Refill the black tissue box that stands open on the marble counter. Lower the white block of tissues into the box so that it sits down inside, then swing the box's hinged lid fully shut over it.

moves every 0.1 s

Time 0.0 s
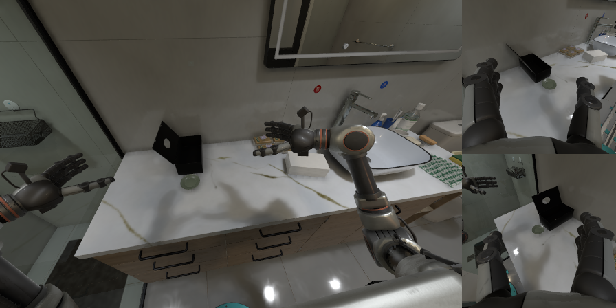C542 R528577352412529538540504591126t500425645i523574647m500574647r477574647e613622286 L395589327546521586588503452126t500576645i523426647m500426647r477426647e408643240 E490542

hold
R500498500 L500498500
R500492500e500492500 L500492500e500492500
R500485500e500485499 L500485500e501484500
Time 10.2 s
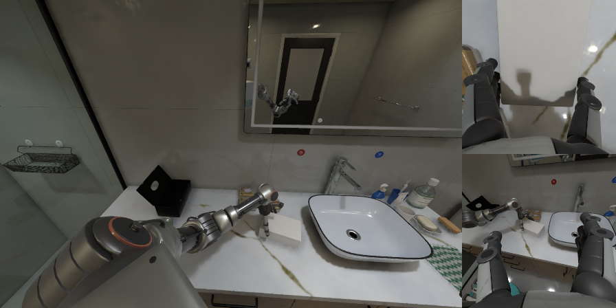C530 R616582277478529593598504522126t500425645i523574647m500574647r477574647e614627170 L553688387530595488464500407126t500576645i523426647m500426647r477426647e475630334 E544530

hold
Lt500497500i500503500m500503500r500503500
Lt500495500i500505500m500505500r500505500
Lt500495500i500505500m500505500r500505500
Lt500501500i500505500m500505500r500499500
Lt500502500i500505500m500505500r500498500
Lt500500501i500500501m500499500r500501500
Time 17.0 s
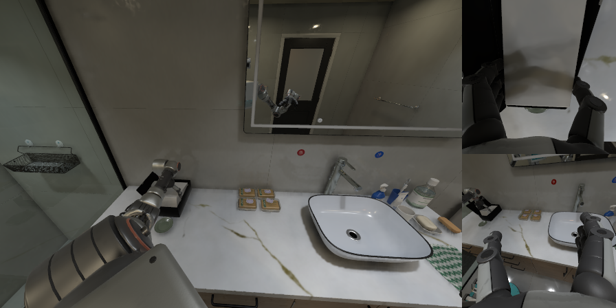C530 R616582277478529593598504522126t500425645i523574647m500574647r477574647e614627170 L404677428500600509600501492107t500564646i523438647m500439647r477439647e420618339 E544530

Lt500501500i500498500m500498500r500498500e497499499
L500501500t500501500i500498500m500498500r500498500
L500500500t500505500i500495500m500494500r500494500
L500498500t500506500i500492500m500493500r500493500
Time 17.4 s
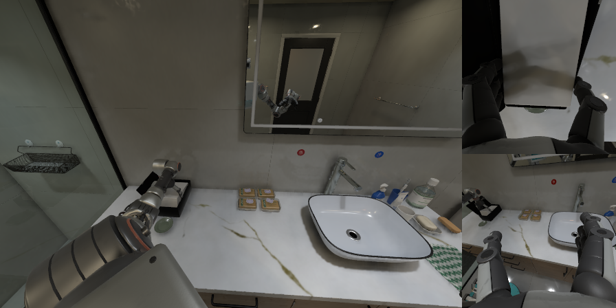C530 R616582277478529593598504522126t500425645i523574647m500574647r477574647e614627170 L405677428500600509600501492115t500567645i523434647m500435647r477435647e419618338 E544530

L500496500t500507500i500494500m500493500r500492500
Lt500503500i500498500m500494499r500492499
L500498500m500495499r500494499
Lm500499499
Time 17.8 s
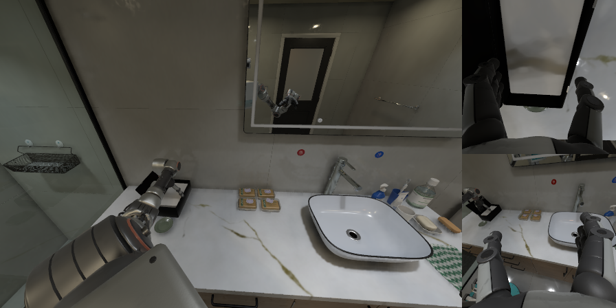C530 R616582277478529593598504522126t500425645i523574647m500574647r477574647e614627170 L405676428501600509600500492126t500573645i523429647m500427647r477428647e419618338 E544530

Lm500501500
L499499500t500497500i500501500m500502500r500500499
L495491499501501501500t500492500i500507500m500507500r500507500
L489480499502502501500t500489500i500511500m500511500r500511500
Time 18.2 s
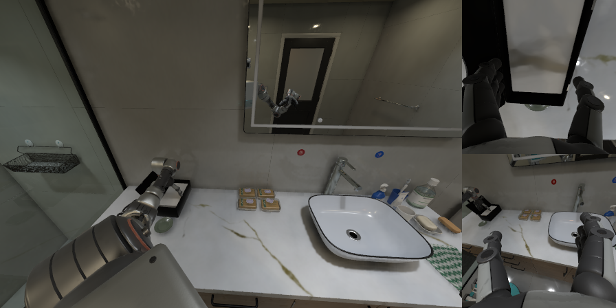C530 R616582277478529593598504522126t500425645i523574647m500574647r477574647e614627169 L403673427500599510600501491118t500568646i523434647m500432647r477431647e418618337 E544530

L484471499502502502500t500490500i500510500m500511500r500512500
L480466501502501502500t500492499i500510499m500510499r500511499
L477463502502500501500t500495499i500510499m500510499r500511499
L476462503502500500500t500495500i500510500m500511500r500511500
